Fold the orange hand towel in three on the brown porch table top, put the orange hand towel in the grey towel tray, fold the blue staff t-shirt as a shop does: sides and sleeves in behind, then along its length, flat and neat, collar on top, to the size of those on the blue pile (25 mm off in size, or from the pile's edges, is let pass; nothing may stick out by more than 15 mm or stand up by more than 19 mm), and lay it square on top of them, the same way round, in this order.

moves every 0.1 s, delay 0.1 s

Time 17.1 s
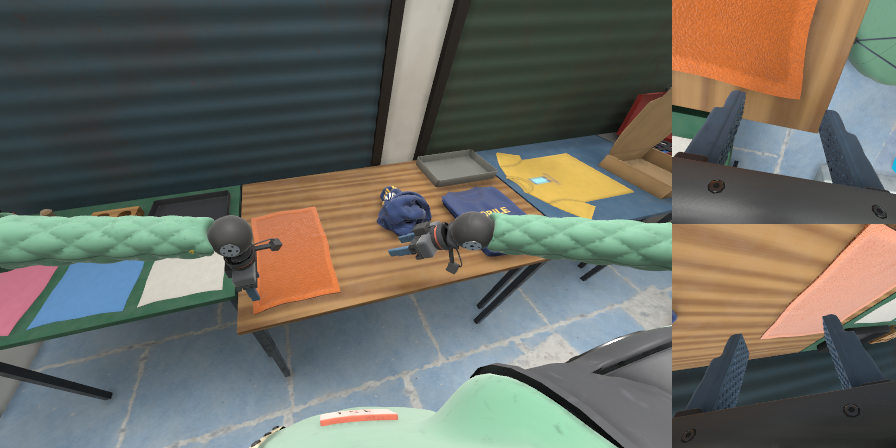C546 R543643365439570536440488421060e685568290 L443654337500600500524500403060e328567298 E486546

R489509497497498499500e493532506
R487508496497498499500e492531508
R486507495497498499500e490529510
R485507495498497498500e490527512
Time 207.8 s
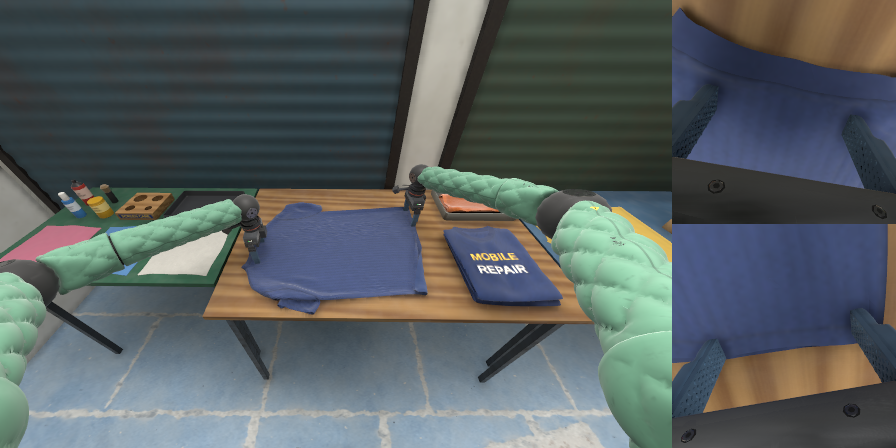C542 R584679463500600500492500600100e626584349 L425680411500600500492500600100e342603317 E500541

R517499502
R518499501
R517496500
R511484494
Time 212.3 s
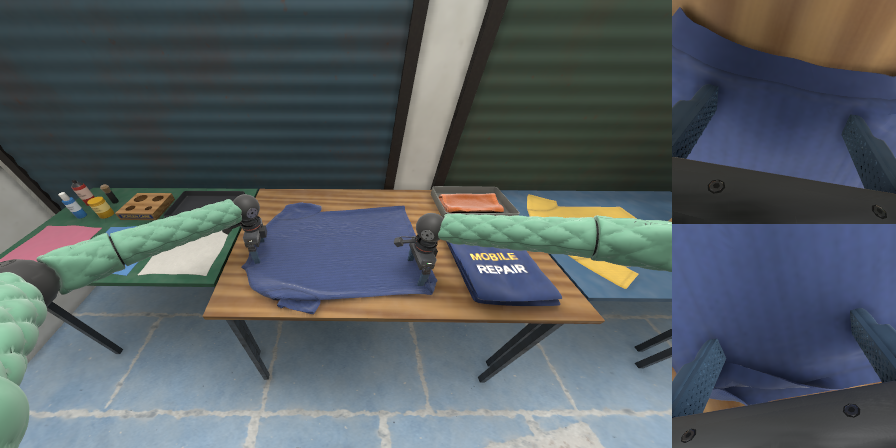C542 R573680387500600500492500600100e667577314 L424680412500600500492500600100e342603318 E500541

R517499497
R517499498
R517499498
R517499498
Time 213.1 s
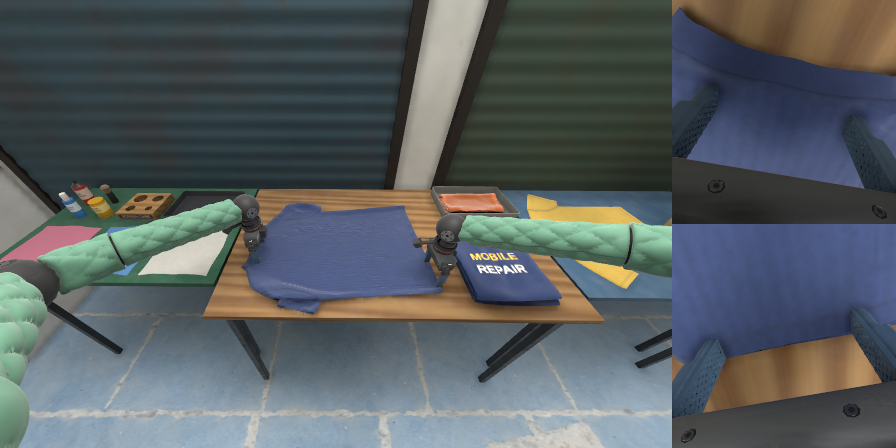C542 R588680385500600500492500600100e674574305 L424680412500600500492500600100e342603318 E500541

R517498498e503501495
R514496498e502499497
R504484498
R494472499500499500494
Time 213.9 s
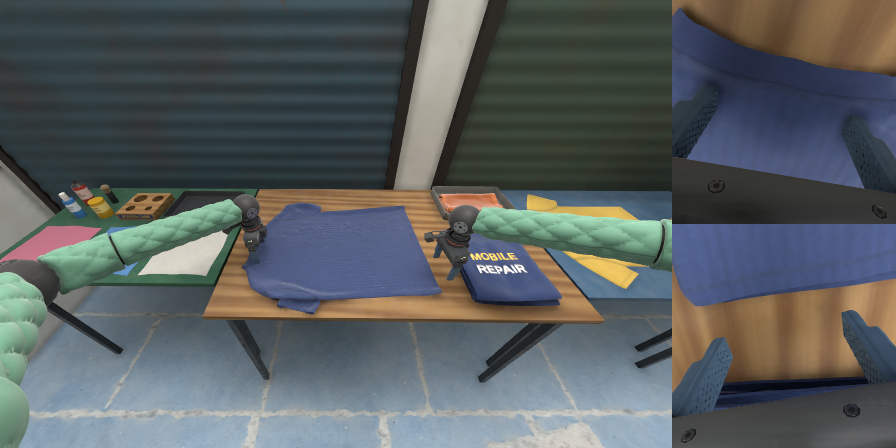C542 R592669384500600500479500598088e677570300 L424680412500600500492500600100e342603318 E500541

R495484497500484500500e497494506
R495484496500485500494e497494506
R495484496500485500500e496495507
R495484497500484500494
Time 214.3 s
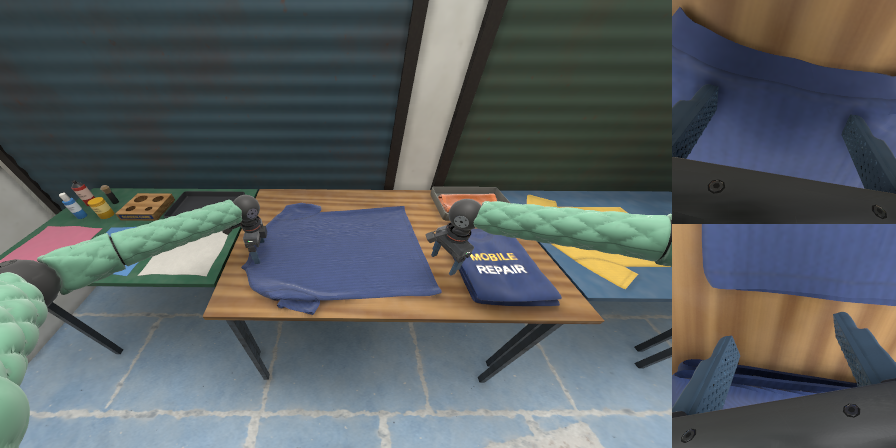C542 R590662383500600500456500590076e677567300 L424680412500600500492500600100e341603318 E500541

R495484497500484500500
R495485496500486500500
R497490497500491500500
hold
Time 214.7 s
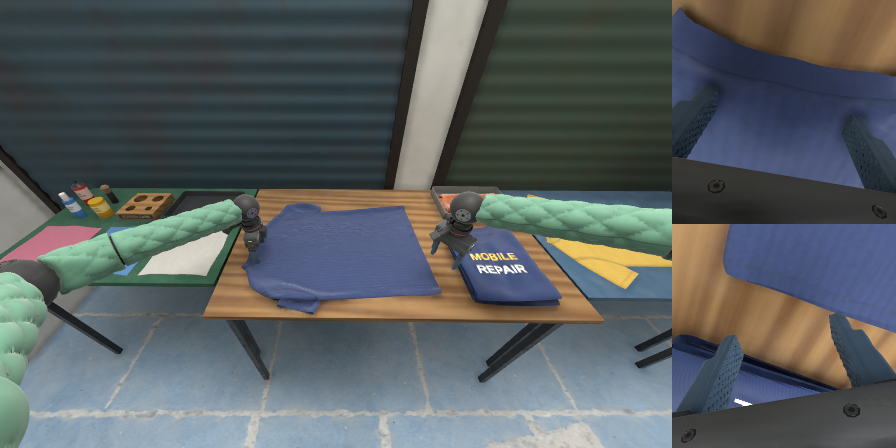C542 R588657382500600500438500579070e678565299 L424680412500600500492500600100e342603318 E500541

R499499499
hold
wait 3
R498499499
hold
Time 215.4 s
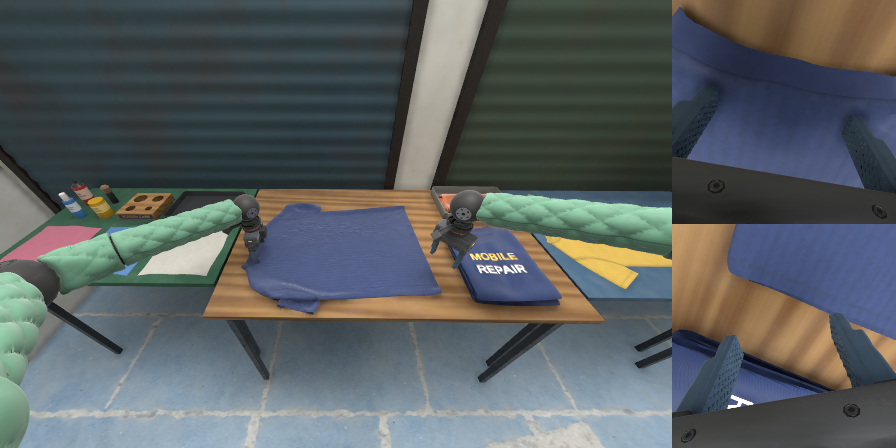C542 R588656382500600500436500577070e678565299 L424680412500600500492500600100e342603318 E500541

hold
hold
R498498497502495498495 L499494498
R497498494504490496490 L499487498
R497498493504489496500 L499482499
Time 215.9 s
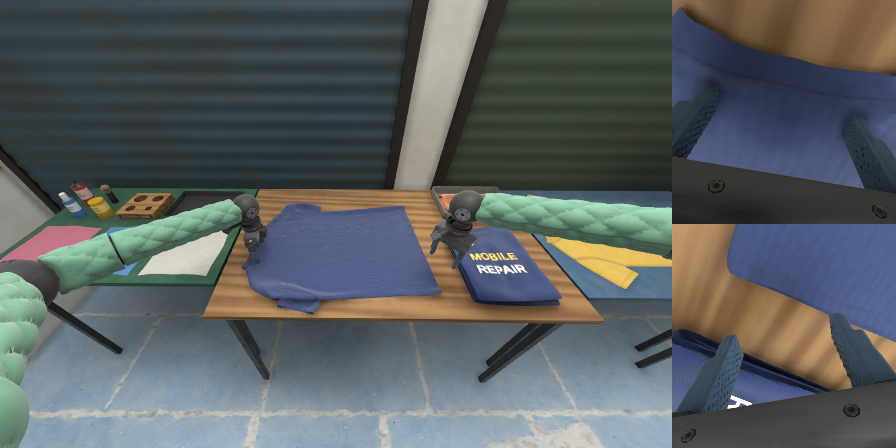C542 R587656381501600501434500575070e677565299 L424679412500600500492500600100e341603317 E500541

R497498493504489496500 L500481498501499499494
R497500493504490496500 L506484490501494498500
R496502493505492497497 L513487481502489496493e496500495
R496503493505493497500 L515488477502487494500e494501492
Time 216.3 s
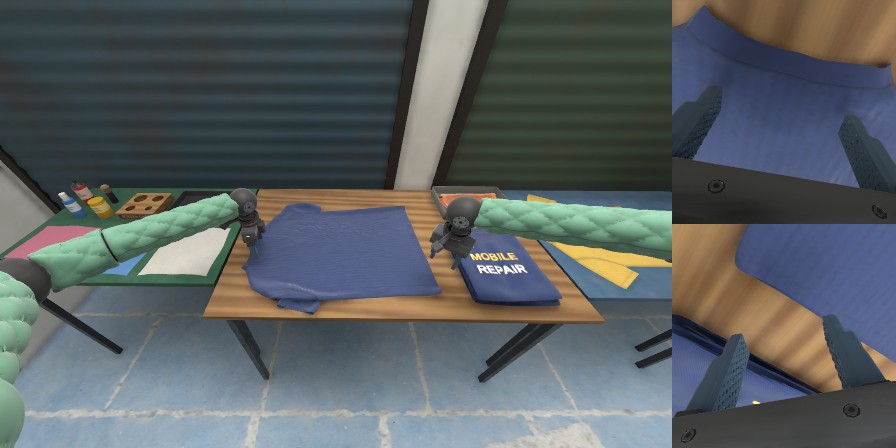C542 R586656378507599509421500562057e678565298 L426672409502600501486499599087e338601315 E500541

R497502493505493497500 L515488477502487494493e494502491
R497502494505493497500 L515488477502487495500
R497503494505492497496 L516487477502487494493
R497503493505492497500e499499503 L515488478502487494500
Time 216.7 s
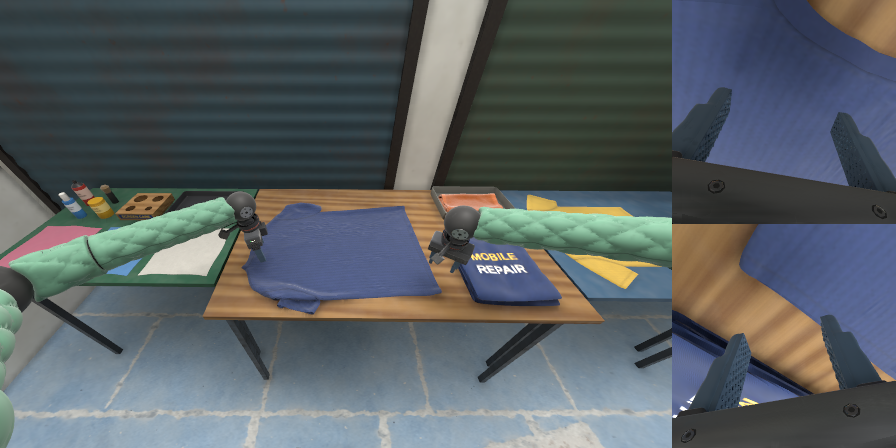C542 R585658376510598517415499553053e679566297 L433667399510599506466498594073e334601310 E500541

R497502493505493497500e499499503 L516488478502487495494
R496502494505493497500 L516488477502487495500
R497503494505493497497 L515488477502487494493
R497503493505493498500 L515488477502487494500
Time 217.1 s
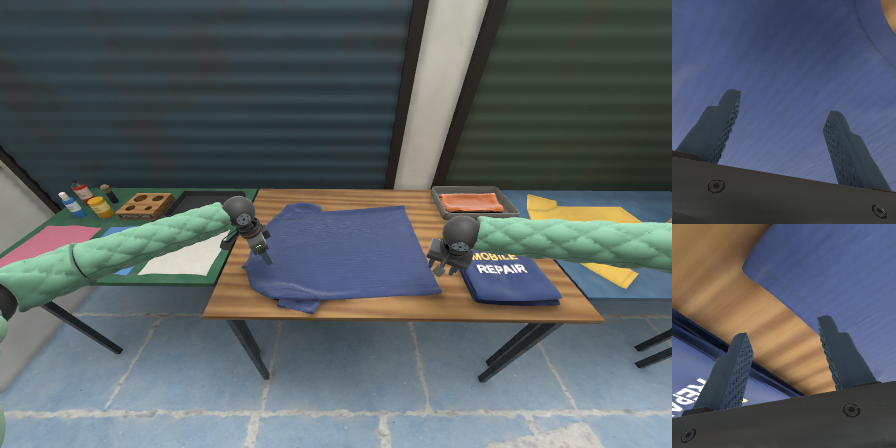C542 R584659374511596525410499544053e679565297 L439662391515598511450498586067e332601306 E500541

R497502493505492498500 L516489477502488494497
R497503494505492498500 L515496477504488495500
R497504495506492498497 L515503476506487496496
R497504495506491499500 L514507476506487496500
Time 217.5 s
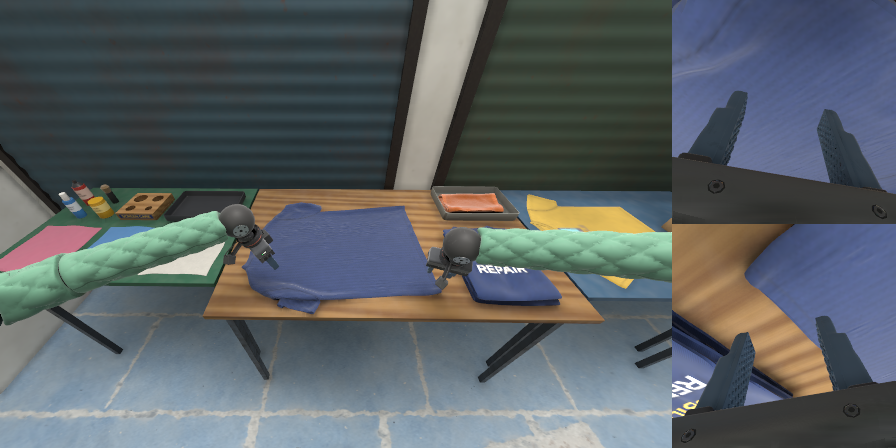C542 R582661371511593535405499531047e680567294 L447659380521596521432499573053e329604300 E500541

R496505494505491499500 L515507476506486496497
R497505494505492499500 L515507476507486496500
R497504495506492500496 L515507476507487496497e503515492
R497504495506491500500 L514506476506487495500
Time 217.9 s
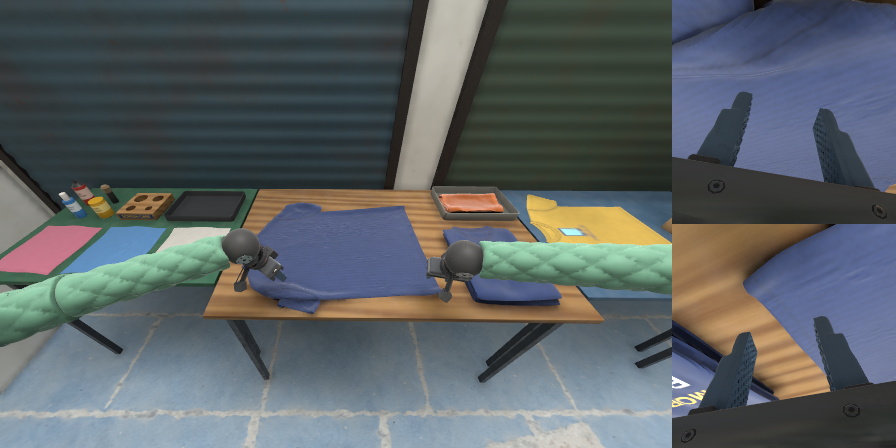C542 R581664370508590542402499520047e681569292 L453662370520592533419497559050e329609296 E500541

R497505494506491499500 L514507476506487495496
R497504494506492499500 L514507476507487496500
R497504495506492499497 L514506476507487496497
R497505495506491499500 L515507476506487496500
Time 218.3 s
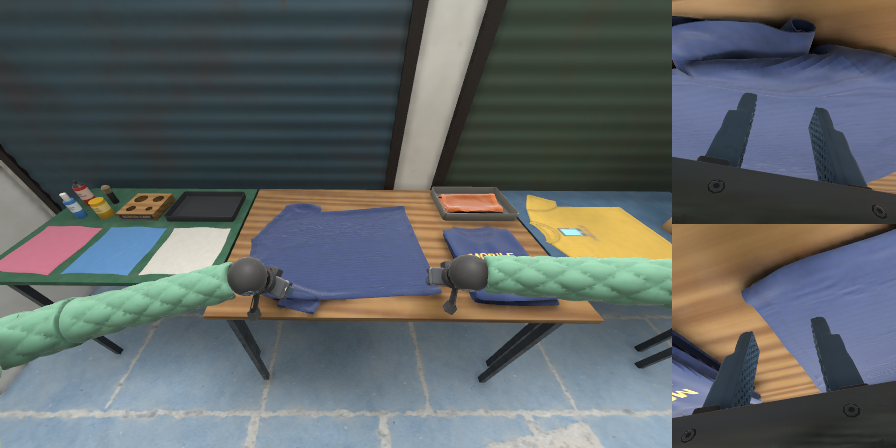C542 R580667368502585552400499505040e683571288 L460666359518586548408498539040e332621290 E500541

R497506495505492499500 L514509478506488496500
R498516500503495500500e496505507 L508518489504492498500
R498525505 L502526501
R499518505 L500519505
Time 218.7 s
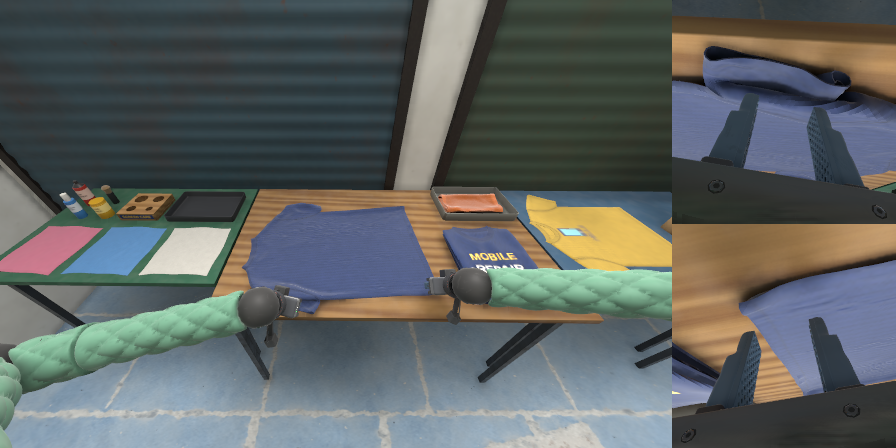C542 R579671367497582557400500496040e683572287 L465671353514582556403500525040e336630288 E500541

R499506501 L499506502
hold
hold
hold
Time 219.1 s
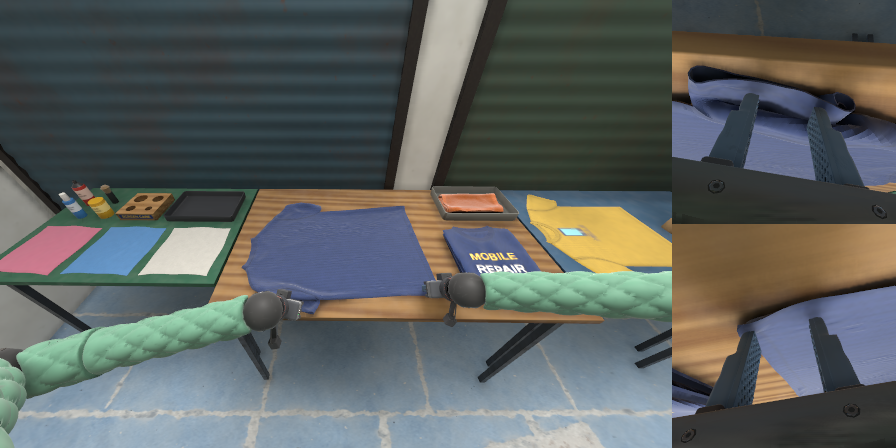C542 R579676368497582557400499495040e682574289 L465676354514582556403500525040e337631286 E500541

L499499499
hold
hold
R499498499 L499499499
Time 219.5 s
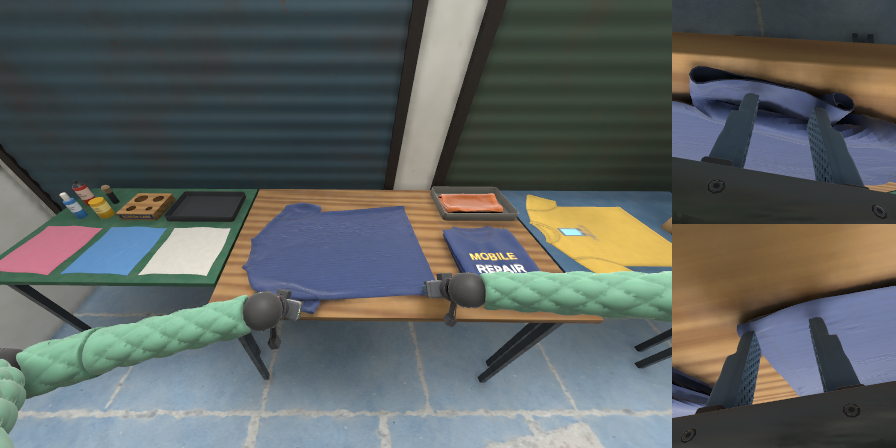C542 R579676368497582557400499495040e682574289 L465676354514582555403500525040e337631286 E500541

hold
L499499499
hold
R499500499 L499501499e500498503
R499504499 L500505500
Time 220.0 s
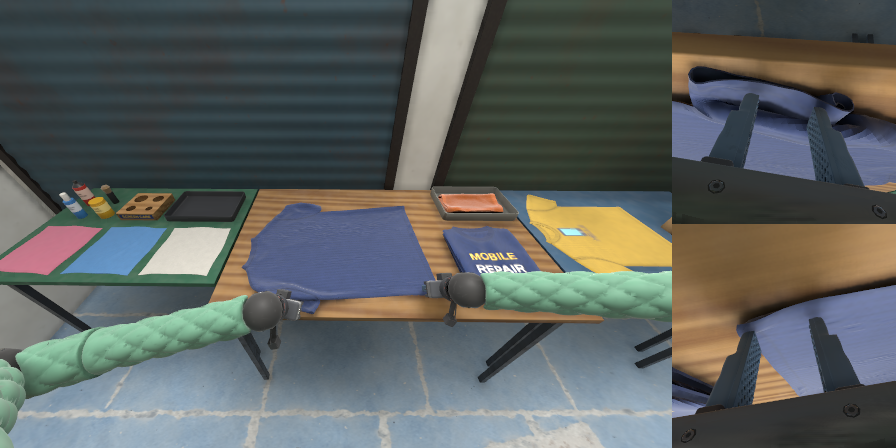C542 R579676368497582557400499495040e682574289 L465676354514582556403500525040e337631287 E500541

R499506499 L501507500
R499506498 L501507499
R498504498 L500505499
L500503499
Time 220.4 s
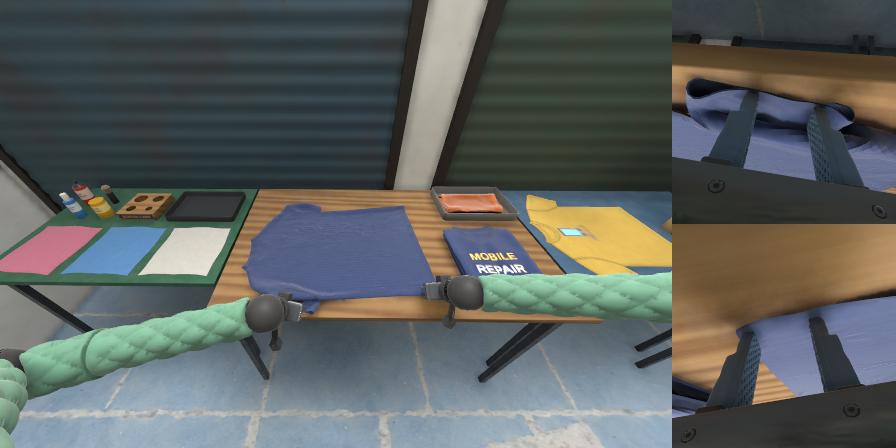C542 R579679368497582557400500495040e682576290 L465679354514582556403500525040e337632286 E500541

R499502499
hold
hold
R498502499500500500493 L500503500499500499492
R497502499500500500490 L500503500499500499490
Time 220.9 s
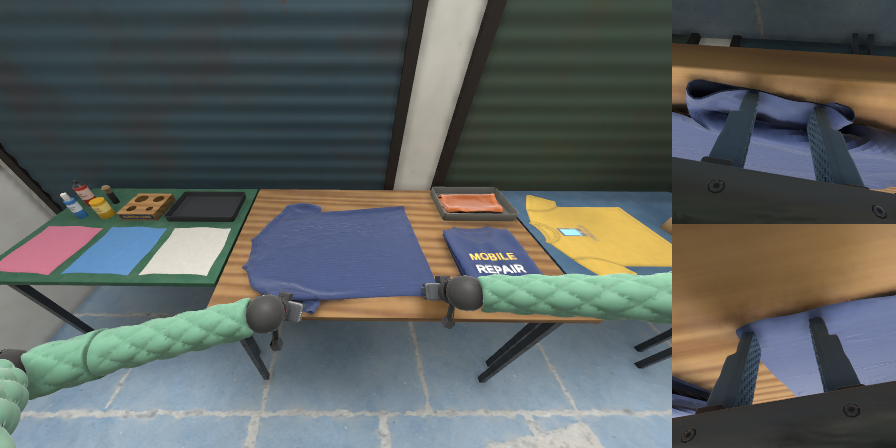C542 R579679369498582558400500495040e682576290 L466679354514582556403499525040e338632287 E500541

R496502499
R496502499499500501490 L499503499500500500490
R496502499499500501492 L499503499500500500490
R496502499499500500490 L500503499499500499497
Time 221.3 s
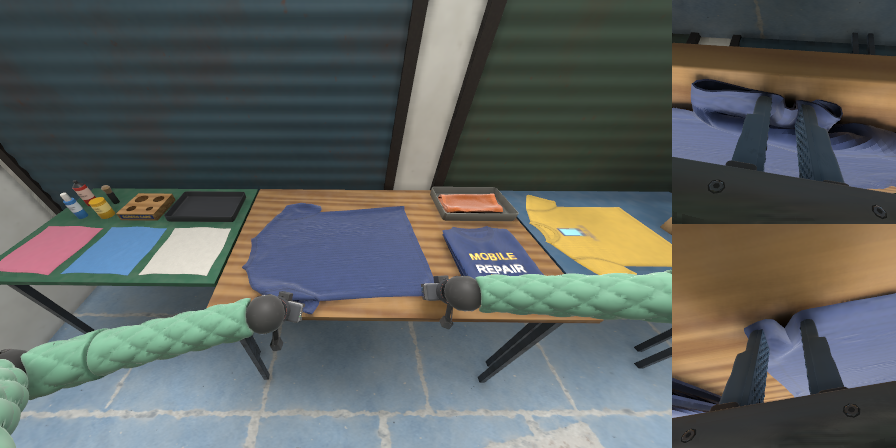C542 R577679369498582558400500495022e681576292 L465679355514581557403499525021e338632287 E500541

R496502499
R495502499500500501495 L499503499499500500493
R495502499
R496502499499500501496 L500503499499500499497
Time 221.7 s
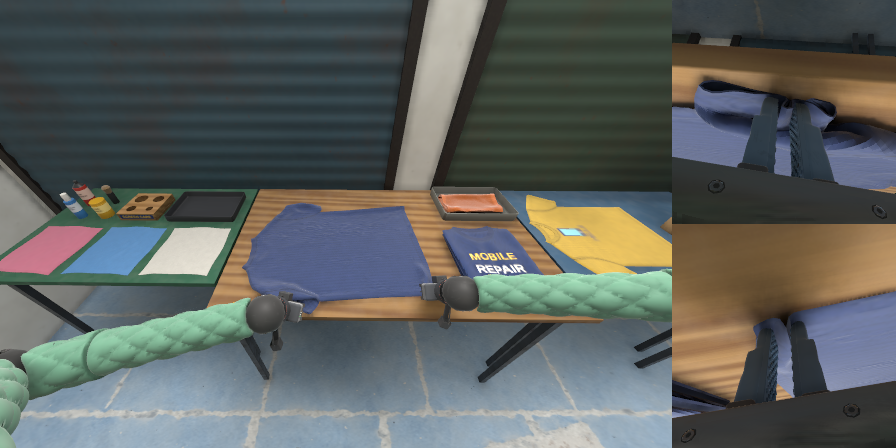C542 R576679369498581558400500496012e680577293 L466679354514582556403499525012e338632287 E500541

R496502499499500500500
R496502499500500500497 L499503499499500500497
R496502499
hold
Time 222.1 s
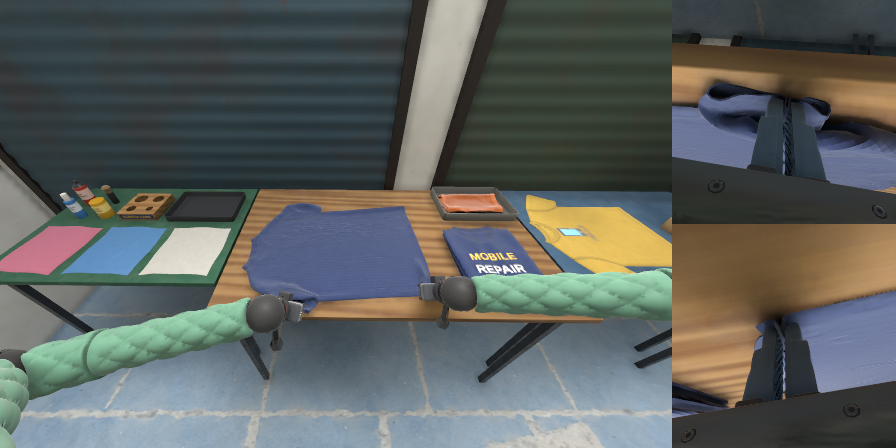C542 R575679368498581558400500496004e680577293 L466679354514582556403500525004e338632287 E500541

hold
hold
R499502498499500500490
hold
R499502499
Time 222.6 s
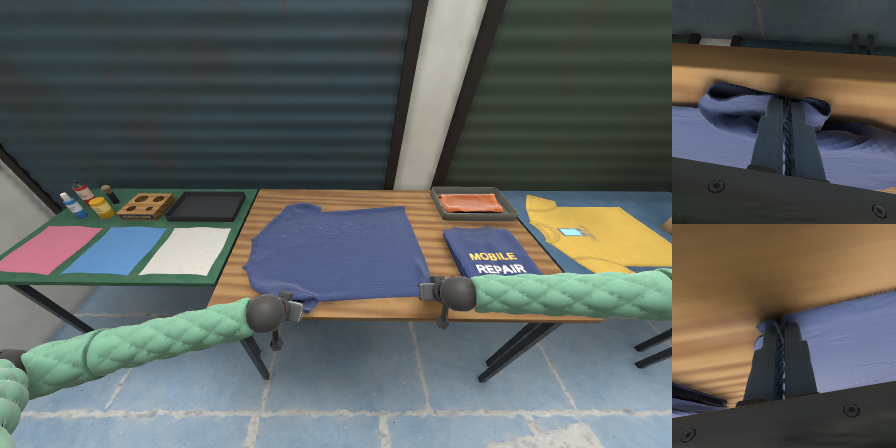C542 R575679368498582558400500496004e680577294 L466679354514582556403500525004e338632287 E500541

hold
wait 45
R499498499 L498494495
R499494500 L497486490
R499491500 L496480489
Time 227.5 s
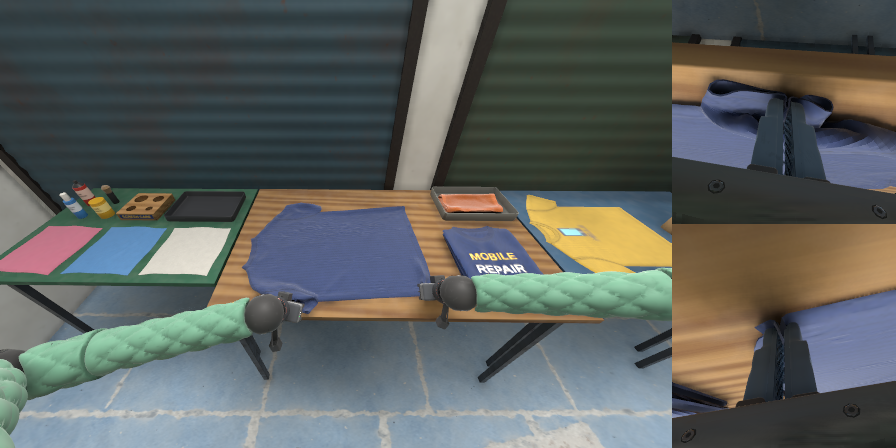C542 R575678368498582557400500496003e680577293 L465677353514582555403500525004e337632286 E500541

R499489500499500500500 L496478488
R499488501495499500500e498489507 L498477490496501501500e498489511
R499486503491499500500e497484511 L500475492491502502500
R499486504489499499500 L501475494489502503500
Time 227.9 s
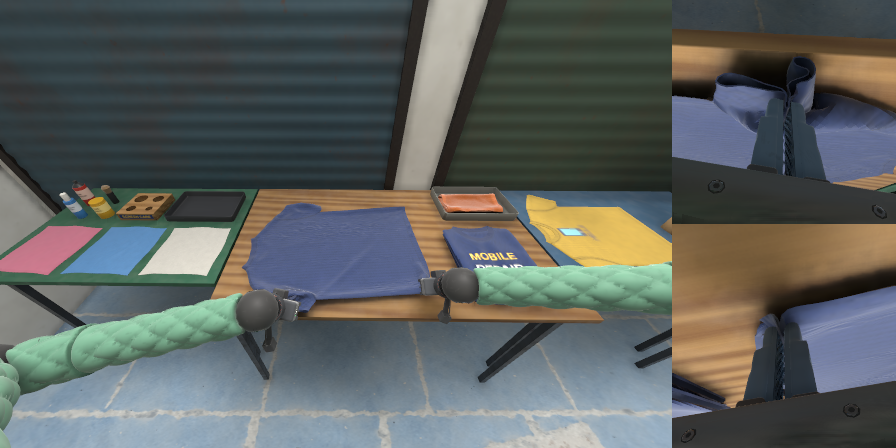C542 R574674369497585553400500495003e680574293 L464667349514584552403500526004e335629287 E500541

R499487503490499499500 L501477495489502503500
R499491501494500499500 L500485496
L499493497
R499498498500500500500
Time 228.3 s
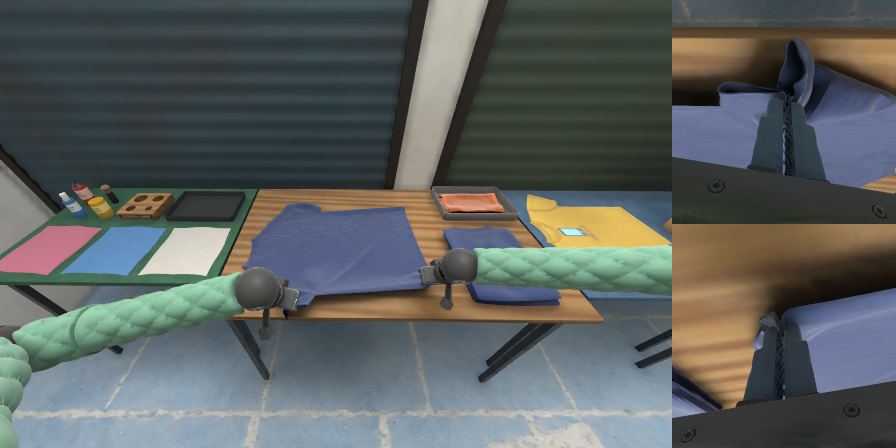C542 R574670370497591542400500494003e679569295 L465660346512590541404500528004e337625294 E500541

L499499499500500500500
hold
hold
R500499500
